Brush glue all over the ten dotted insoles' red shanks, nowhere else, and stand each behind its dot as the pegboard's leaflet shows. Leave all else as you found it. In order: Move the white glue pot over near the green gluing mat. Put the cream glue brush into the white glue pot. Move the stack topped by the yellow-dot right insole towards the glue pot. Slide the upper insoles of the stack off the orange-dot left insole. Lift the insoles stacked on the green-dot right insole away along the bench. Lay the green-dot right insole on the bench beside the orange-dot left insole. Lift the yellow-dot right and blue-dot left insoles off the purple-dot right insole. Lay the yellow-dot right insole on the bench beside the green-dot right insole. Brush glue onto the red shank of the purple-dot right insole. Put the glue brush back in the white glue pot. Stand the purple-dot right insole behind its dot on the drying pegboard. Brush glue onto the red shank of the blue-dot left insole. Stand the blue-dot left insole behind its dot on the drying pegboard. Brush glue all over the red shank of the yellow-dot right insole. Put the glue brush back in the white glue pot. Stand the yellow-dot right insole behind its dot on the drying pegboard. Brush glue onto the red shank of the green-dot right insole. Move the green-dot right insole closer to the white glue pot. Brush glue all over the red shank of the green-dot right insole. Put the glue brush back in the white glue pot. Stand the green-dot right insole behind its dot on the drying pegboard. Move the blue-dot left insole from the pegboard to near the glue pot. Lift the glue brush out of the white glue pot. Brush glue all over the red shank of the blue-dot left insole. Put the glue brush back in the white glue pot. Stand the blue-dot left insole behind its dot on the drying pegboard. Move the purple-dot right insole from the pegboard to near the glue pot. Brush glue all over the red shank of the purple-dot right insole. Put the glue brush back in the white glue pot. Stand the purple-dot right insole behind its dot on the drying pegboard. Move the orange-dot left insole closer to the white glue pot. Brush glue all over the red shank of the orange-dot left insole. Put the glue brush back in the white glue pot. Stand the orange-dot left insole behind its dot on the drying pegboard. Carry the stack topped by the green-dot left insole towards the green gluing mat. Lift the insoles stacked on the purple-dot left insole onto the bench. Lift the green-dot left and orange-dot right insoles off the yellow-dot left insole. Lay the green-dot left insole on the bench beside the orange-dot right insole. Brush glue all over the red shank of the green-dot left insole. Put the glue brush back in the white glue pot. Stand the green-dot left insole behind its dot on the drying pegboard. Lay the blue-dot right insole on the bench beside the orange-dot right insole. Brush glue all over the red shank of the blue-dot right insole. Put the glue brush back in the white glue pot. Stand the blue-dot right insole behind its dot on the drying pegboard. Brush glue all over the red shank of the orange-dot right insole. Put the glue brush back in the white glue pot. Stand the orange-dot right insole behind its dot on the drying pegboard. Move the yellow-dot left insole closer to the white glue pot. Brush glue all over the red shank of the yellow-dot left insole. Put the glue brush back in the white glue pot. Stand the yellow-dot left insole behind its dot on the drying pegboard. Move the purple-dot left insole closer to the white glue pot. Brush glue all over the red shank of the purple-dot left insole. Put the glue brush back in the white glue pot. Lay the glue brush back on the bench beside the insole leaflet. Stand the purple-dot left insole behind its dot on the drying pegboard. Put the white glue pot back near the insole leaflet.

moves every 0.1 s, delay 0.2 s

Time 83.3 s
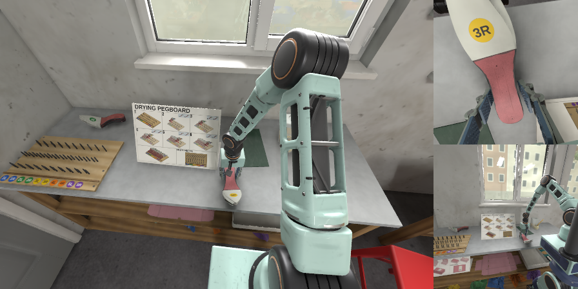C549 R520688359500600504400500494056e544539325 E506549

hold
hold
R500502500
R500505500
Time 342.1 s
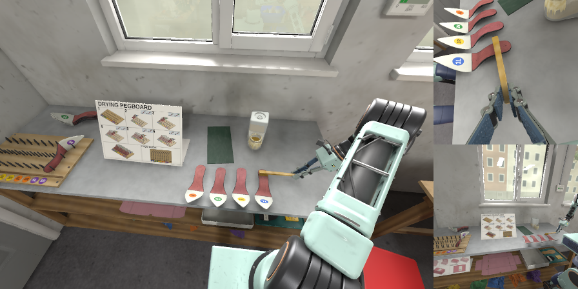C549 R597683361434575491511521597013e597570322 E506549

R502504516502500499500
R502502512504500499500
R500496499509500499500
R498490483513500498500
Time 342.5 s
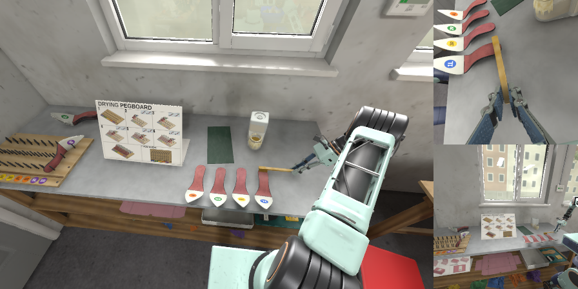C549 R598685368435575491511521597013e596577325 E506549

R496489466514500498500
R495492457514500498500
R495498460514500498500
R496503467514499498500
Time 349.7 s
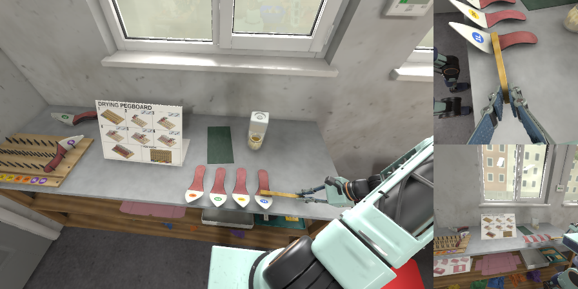C549 R597685334446580526512477597013e607547297 E506549

R482497504
R465497506
R461500506
R477502503
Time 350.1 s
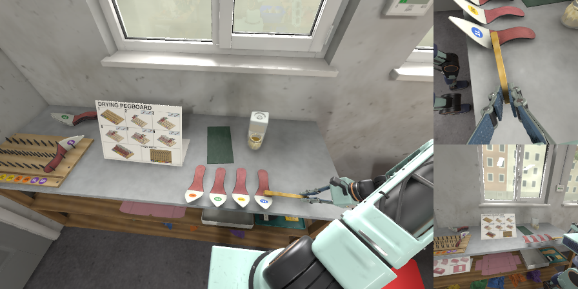C549 R598685333447581526512477597013e607547297 E506549

R498502500
R512501498
R518501497500500500500
R520500497
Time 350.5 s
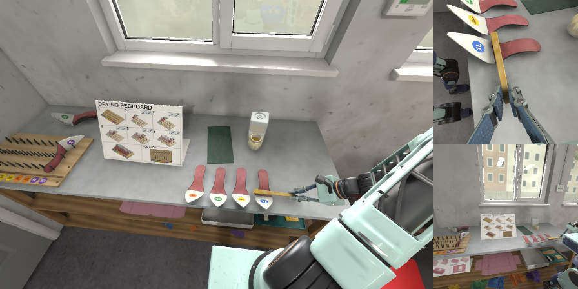C549 R589685335447581526512477597013e605545298 E506549

R520500497500501499500
R522500496
R522500497500500499500
R504498500
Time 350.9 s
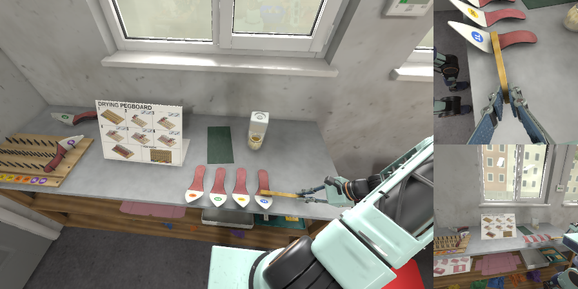C549 R597685334447581526512477596013e607547297 E506549

R481497503
R465498505
R461500506
R477501504
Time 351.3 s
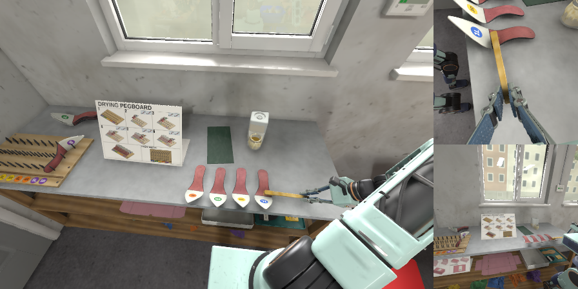C549 R600685333448581526512476596013e606546297 E506549

R497502500500500500500
R512501498500500500500
R519501497
R520500497
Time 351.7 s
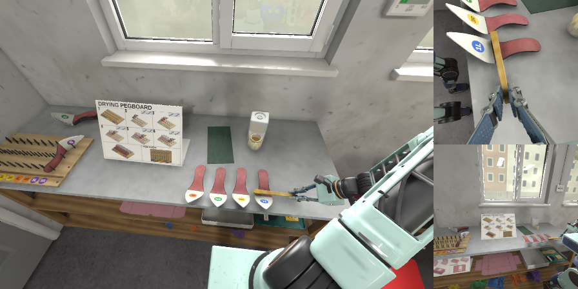C549 R588685335449582526512477597013e604544298 E506549

R520500497
R520500497500500499500
R520500497
R513500498500501499500
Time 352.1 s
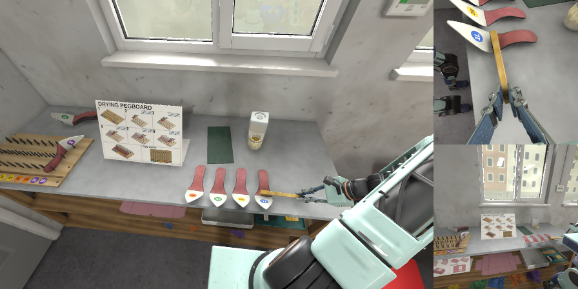C549 R597685334449582526512477597013e606546297 E506549

R504500499
R500500500
hold
hold
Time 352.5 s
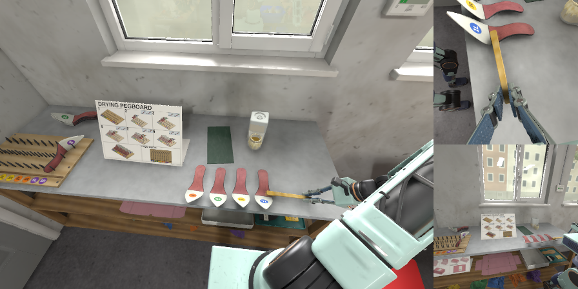C549 R602685333449582526512476596013e607547297 E506549

hold
hold
hold
R489499501
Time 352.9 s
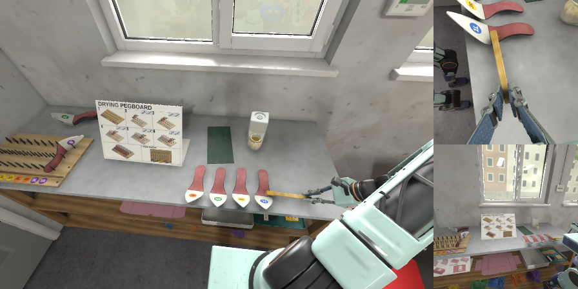C549 R602685333449582526512476596013e607547297 E506549

R477497503
R467498506
R464500506
R478501503
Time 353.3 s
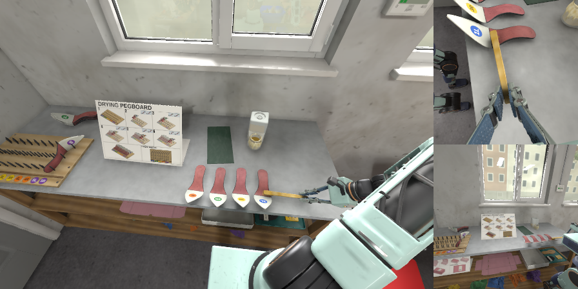C549 R599685333449582526512476596013e606545297 E506549

R498502500
R512501498
R519500497500500500500
R520500497
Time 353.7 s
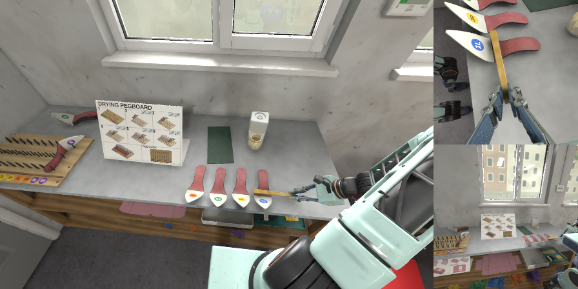C549 R588685335450583526512477596013e604543298 E506549

R520501497500500499500
R522500497
R522500497
R504498499
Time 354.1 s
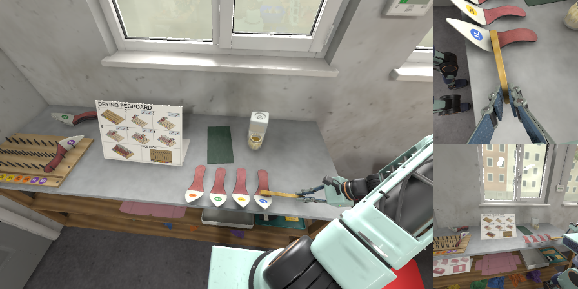C549 R597685333450583526512476596013e606545297 E506549

R482497503
R465498506
R461500506
R476501504500500500500
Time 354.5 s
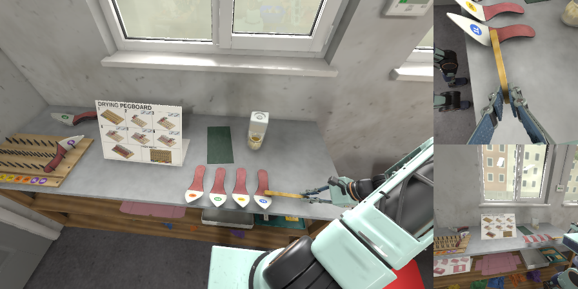C549 R598685333450583526512476596013e605545297 E506549

R497502500
R512502498500500500500
R519501497
R520499497
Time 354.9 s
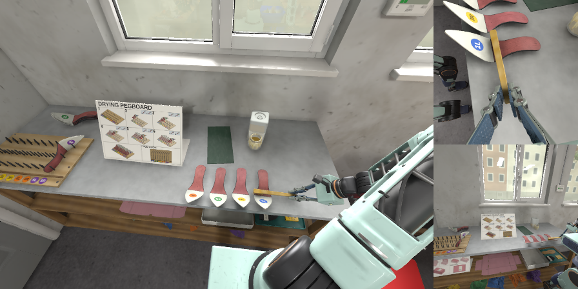C549 R588685335451583526512476596013e603543298 E506549

R520500497499500499500
R522500497
R521500497500500499500
R504498499
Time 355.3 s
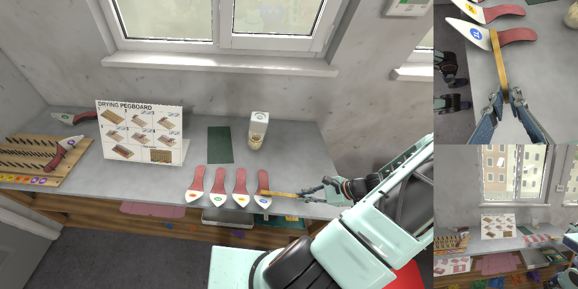C549 R597685334452584526512477597013e605544297 E506549

R481497503
R464498506
R461500506
R478501503
